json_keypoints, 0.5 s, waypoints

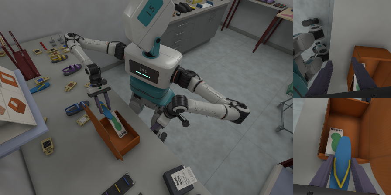R 392 -114 962, 25 41 -88, 94 -30 13, 45. L 336 211 1017, 0 -32 -95, 100 -1 1, 50. Base. Camera 738 348 1730, -58 -30 -76, -52 85 6
{"right": {"points": [362.0, -163.5, 1067.5, 361.3, -104.6, 958.1, 422.4, -124.2, 966.2]}, "left": {"points": [335.7, 248.6, 1131.3, 370.8, 210.3, 1017.6, 301.2, 211.1, 1017.2]}, "base": [0.0, 0.0, 0.000]}

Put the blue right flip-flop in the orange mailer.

{"right": {"points": [397.8, -28.9, 1048.1, 420.3, 23.5, 938.3, 475.0, 7.4, 958.4]}, "left": {"points": [335.7, 249.0, 1130.9, 370.8, 210.5, 1017.3, 301.2, 211.3, 1016.9]}}
